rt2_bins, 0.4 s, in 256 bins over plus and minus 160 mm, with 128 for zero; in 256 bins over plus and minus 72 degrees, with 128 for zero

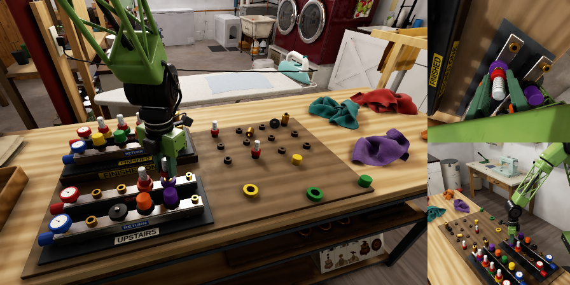R 639 126 952, -2 0 -100, -18 -98 0, 29. Base. Camera 272 -137 1367, 76 27 -59, 33 -94 0

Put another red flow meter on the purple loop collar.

0 130 127 124 128 128 128 208 128 128 128
